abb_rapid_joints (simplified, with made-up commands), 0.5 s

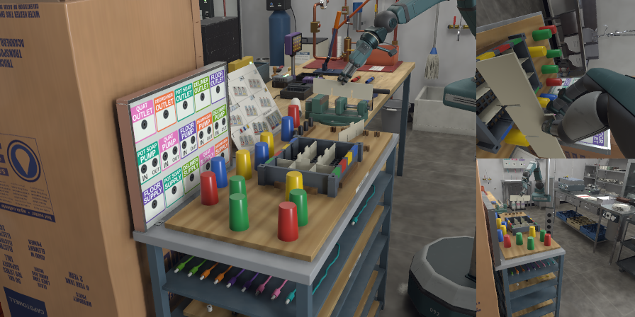R joints -83 32 79 19 -50, 169 703 304, 50 29 -81, -50 87 1, 0, tips 15 40 124, 24 52 125, 6 54 125. Torso joints 704. Base. Camera -1026 1886 689, 79 -49 -37, -55 -84 -5
MoveAbsJ [-82.5,32.2,78.9,19.2,-49.6], v10, fine, tool0;
g_MoveTo 0.0;
Set_thumb [14.9,39.6,123.8];
Set_index [23.9,52.2,125.5];
Set_middle [6.2,53.7,125.0];
Set_torso [703.9];
Set_base [0.0,0.0,0.0];

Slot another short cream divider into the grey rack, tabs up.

MoveAbsJ [-83.7,53.2,48.8,26.5,-45.9], v300, fine, tool0;
Set_thumb [16.1,50.7,120.1];
Set_index [22.8,46.4,122.9];
Set_middle [5.6,48.6,122.1];
